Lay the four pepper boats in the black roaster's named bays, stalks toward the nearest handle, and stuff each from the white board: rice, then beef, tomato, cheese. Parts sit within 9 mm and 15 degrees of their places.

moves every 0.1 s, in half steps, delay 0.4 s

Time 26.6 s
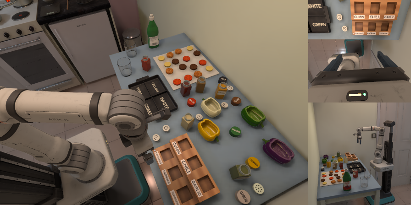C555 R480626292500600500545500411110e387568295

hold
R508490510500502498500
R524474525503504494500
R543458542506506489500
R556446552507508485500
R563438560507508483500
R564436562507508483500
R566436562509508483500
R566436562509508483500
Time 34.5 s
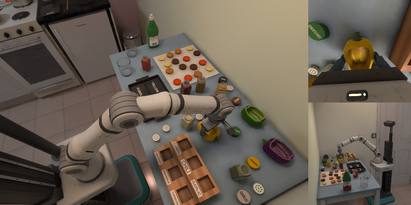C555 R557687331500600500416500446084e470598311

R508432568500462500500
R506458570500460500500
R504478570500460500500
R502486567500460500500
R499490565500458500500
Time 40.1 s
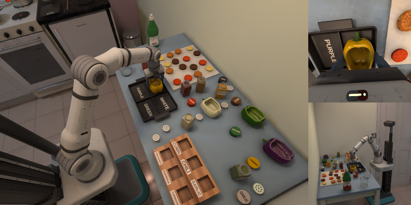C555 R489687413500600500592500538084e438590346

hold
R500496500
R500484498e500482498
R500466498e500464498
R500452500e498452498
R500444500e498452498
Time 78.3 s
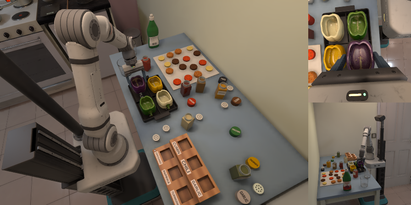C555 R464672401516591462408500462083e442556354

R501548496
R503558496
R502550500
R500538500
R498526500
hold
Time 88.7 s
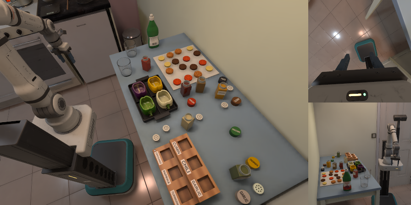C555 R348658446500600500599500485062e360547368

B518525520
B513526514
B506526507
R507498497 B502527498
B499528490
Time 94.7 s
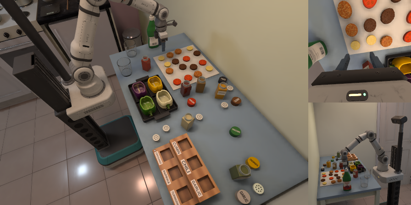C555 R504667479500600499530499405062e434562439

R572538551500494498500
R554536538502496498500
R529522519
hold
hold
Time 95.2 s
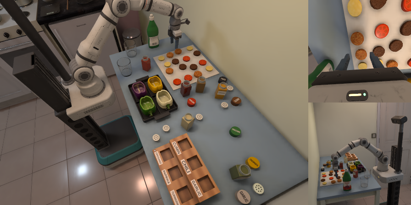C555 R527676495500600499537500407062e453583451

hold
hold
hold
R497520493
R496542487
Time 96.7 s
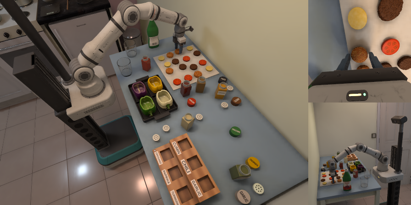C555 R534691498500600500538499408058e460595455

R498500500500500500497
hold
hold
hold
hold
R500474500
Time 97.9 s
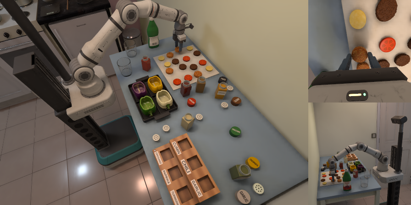C555 R533683496500600500538500408051e458589453

R448476402
R448476402
R448478402
R448480402
R448480402
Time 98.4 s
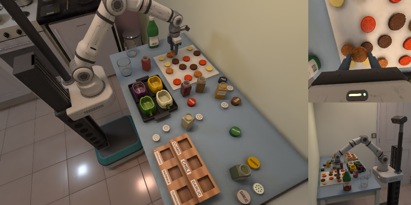C555 R522676475501600500538500408051e449574442

R448482402
R448484402
R448488402
R448494402
R448502402
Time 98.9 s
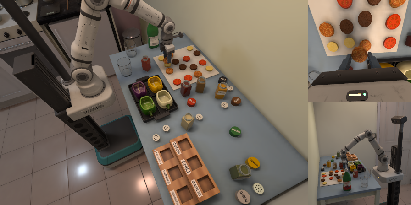C555 R509671450501600500538500408051e436561428

R450510404
R458518417
R467520435
R482514464
R494504487
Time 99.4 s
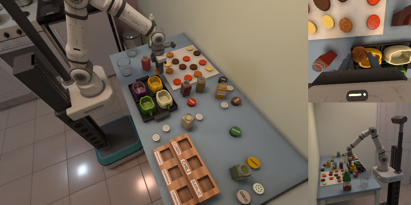C555 R494670421501600500538500408051e422552415

hold
hold
R500500500
hold
hold
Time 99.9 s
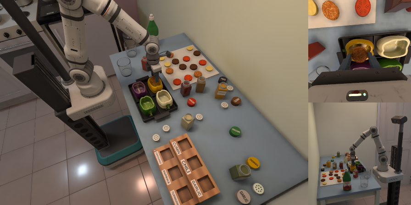C555 R489673413500600500538500408051e420552412

hold
hold
R502500500
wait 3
R496516499
R494534499
R496552499
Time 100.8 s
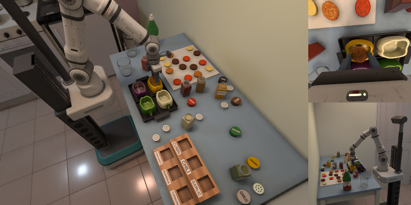C555 R490673413500600499538499408051e420552412

R500558500
R500550500
R500534500
R498516500
R498504500502500500505
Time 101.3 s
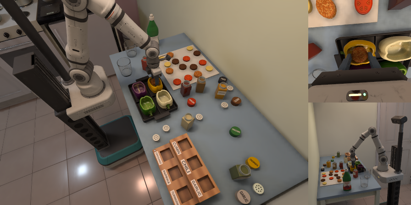C555 R489681413500600499538499408051e424553412

hold
hold
hold
hold
hold
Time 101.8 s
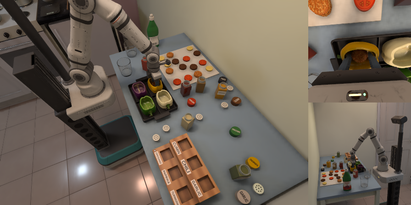C555 R489687413500600500538500408056e430556412

R500500500500500500497
R500500500500500500496
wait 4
R500500500500500500497
hold
R500500500500500500497
hold
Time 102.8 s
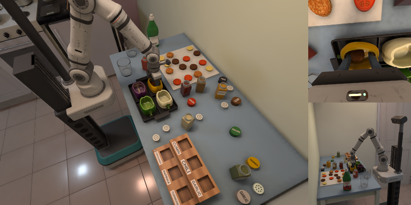C555 R489687413500600500538500408052e430556412

R500500500500500500497
hold
R500498500500500500497
hold
R500500500500500500497
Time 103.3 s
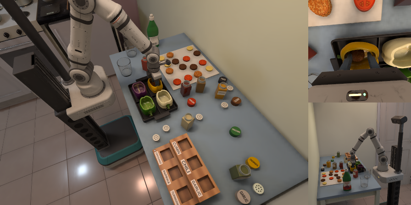C555 R489687413500600500538500408044e430556412

hold
R500500500500500500497
hold
R500500500500500500497
R500500498
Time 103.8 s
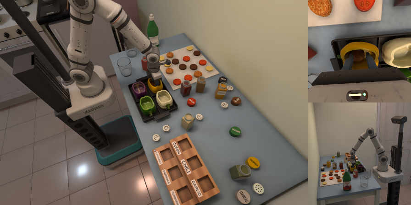C555 R489687413500600500538500408038e430556412

R500500498500500500497
hold
R498498500500500500497
hold
R500500500500500500497
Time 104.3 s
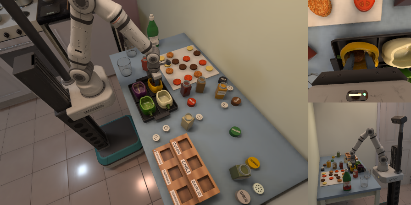C555 R489687412500600500538500408029e430556412

hold
hold
hold
R500500502
R497502504
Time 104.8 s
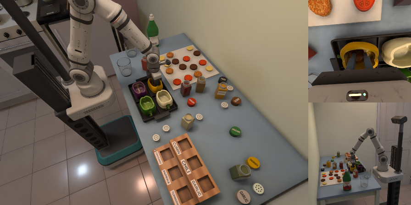C555 R489687412500600500538500408023e430556412

R497506506
R497510506
R497510506
R498508502
R500504500
R500502500
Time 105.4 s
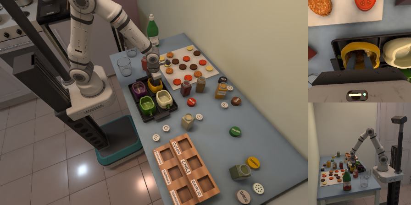C555 R489688413500600500538500408023e430556412

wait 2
R503502496
R503502492
R504502490
R503502492
hold
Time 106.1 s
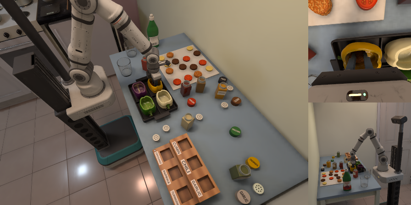C555 R488689414500600500538500408023e431557412

hold
hold
R500502498
hold
hold
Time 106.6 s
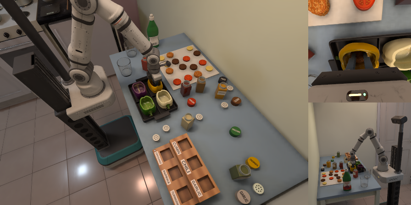C555 R489689412500600500538500408023e432557412

R505502497
R507502495
hold
hold
R500496498
R500492498
R500492500
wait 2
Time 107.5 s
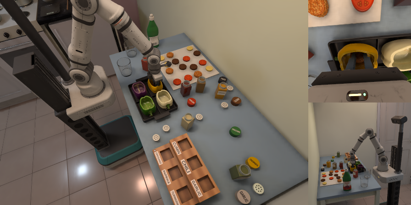C555 R490689412500600500538500408023e432557411

hold
R500478500
R500456500
R500442500
R504444501
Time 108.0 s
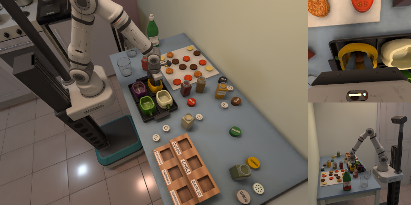C555 R490688412500600500538500408023e431557411

R535454510
R569466522
R596482533
R605492537
R607498537
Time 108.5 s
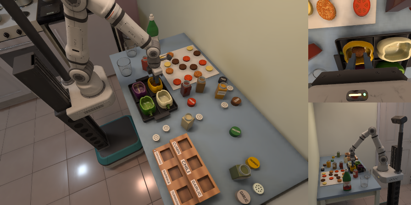C555 R492675412500600500538500408023e424553411

R609502537500500500540
R612506536
R612510536
R609512537
R607512537
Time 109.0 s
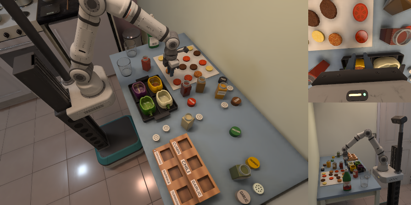C555 R516673420500600500538500408023e438560414

R607514537
R606518535
R592524530
R571526523
R538516513
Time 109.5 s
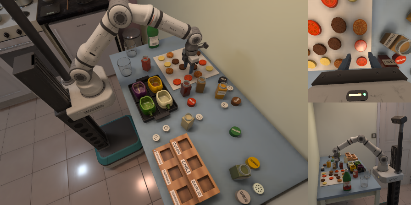C555 R544676430499600500538500408058e458577419

hold
hold
hold
hold
R497524493500484498500
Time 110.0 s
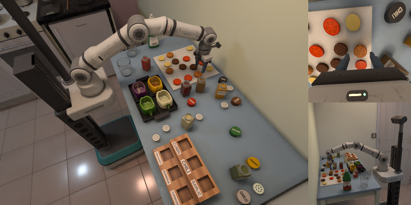C555 R562681436499600500538500408063e473598423

R492544490500470498500
R493550491500476500500
R499540496500490500497
R500526500500498500496
hold
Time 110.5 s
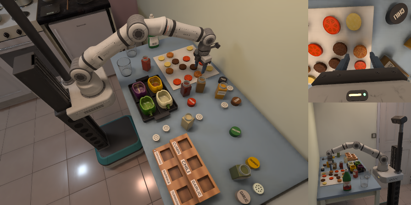C555 R562684435500600500545500411063e473598423

R500500500500502500497
hold
R498500500500500500497
hold
R500500500500500500497
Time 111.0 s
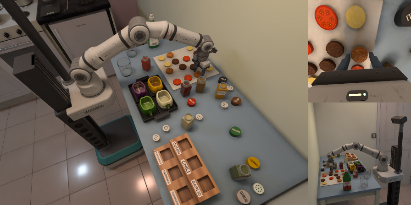C555 R561691435500600500551500414056e474600423

hold
hold
hold
hold
R498474500
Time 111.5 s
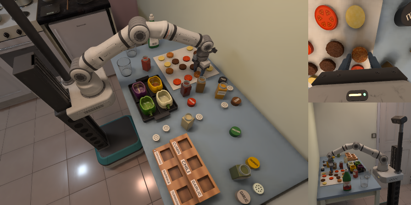C555 R561691434500600500551500414052e474600423

R494448499
R469434491
R440438481500502500500
R418440469500504500500
R407444463500506500500
R406446457500506500500
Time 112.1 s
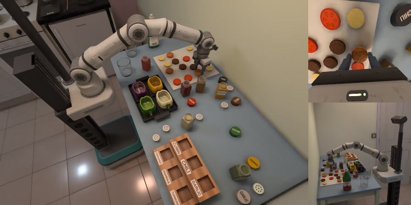C555 R560684434500600500551500414052e473598423

R409446454500506502500
R412448446500504502500
R413454438500504502500
R415470428500506502500
R418490421500506500500
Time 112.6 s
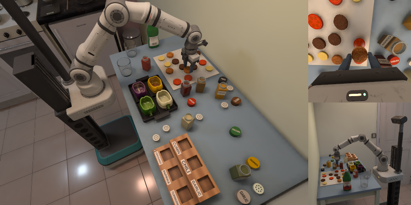C555 R539670426501600500547500412052e456574418

R425514416500506500500
R432528413498506502500
R439534408498506502500
R447536408
R458536417500504500500
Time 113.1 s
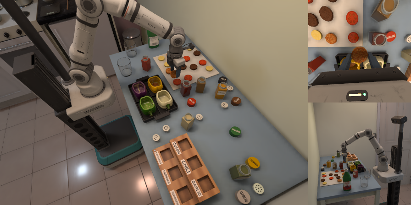C555 R517662408501600501543500410052e436559411

R469532436
R484520465
R494506487
hold
hold
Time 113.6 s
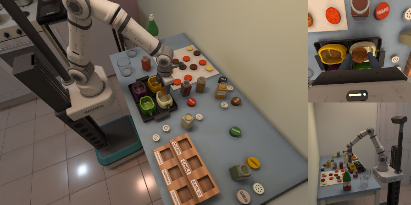C555 R503672385500600500539500408052e430556402

hold
R498514500500502500500
R496532499
R496550499
R500558500
R500550500
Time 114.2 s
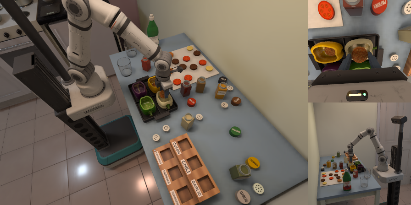C555 R502673382500600500539500408052e430557400

R500536500
R498516500
R498506500500500500505
hold
hold
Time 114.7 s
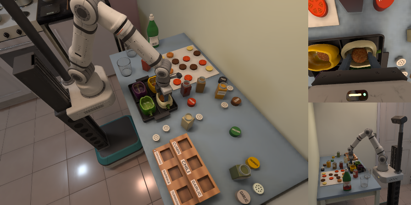C555 R501685382500600500538500408052e437560399

hold
hold
hold
R500480500500500500497
R500460500
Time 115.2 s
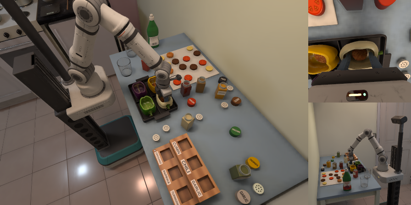C555 R501687382500600500538500408057e438561398

R500448500
R501450506500500500497
R506458534
R510468569
R514478596
R516486606
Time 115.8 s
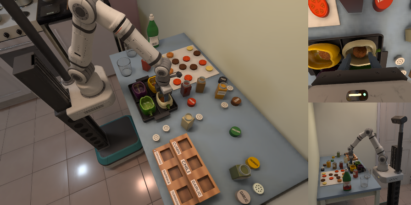C555 R501679382500600500538500408051e433558400

R518492609
R517496611500500500512
R517500611
R515502610
R518504609
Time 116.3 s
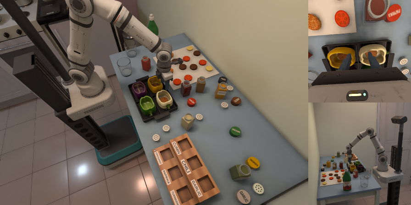C555 R504673400500600500538500408051e431556407

R518506609
R517506611
R515508610
R516508608
R518510609
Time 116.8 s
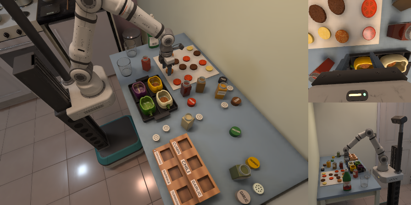C555 R508673429500600499538499408063e434558418

R517510611
R517512611
R518512609
R516514604
R515518590
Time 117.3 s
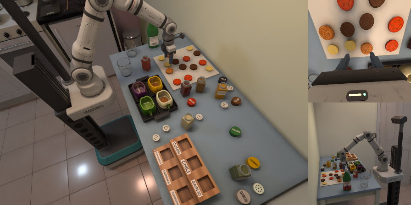C555 R513675460500600499538499408063e441566434

R510522571
R505516539
hold
hold
hold
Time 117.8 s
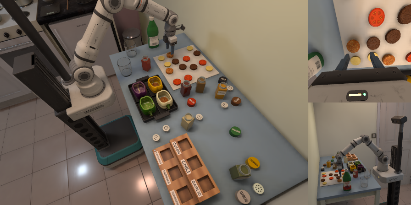C555 R517679486500600499538499408063e447575447

hold
hold
R500522498
R501542496
R501550496
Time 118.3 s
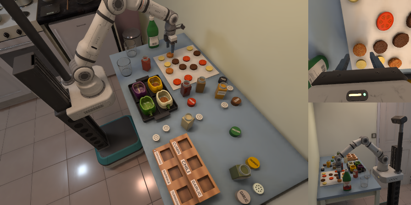C555 R518681489500600500538500408063e448576448

R500540498500500500497
R498524500
R500510500500500500496
hold
R500498500500500500497
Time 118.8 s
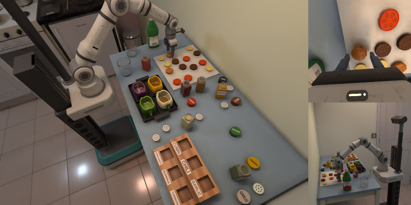C555 R518689489500600500538500408063e450579449

hold
R500498500500500498497
R500500500
R500500500500500500497
hold
